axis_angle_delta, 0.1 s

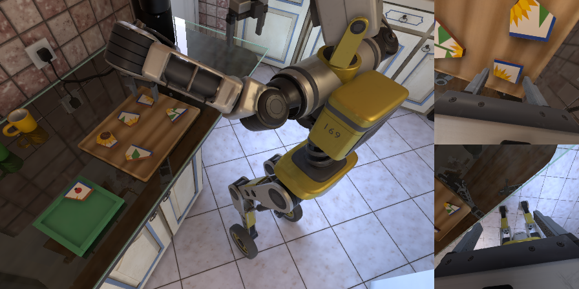R 340 31 1128, 0 0 -100, 0 -100 0, 110. L 479 354 937, 0 0 -100, 80 60 0, 72. Base. Camera -190 540 1551, 45 -36 -82, -59 -81 3

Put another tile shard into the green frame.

right position: 0.0 0.0 0.0
left position: 0.1 0.1 -1.0; rotation: 0.35 -0.93 -0.13 0.1
base: 0.0 0.0 0.0
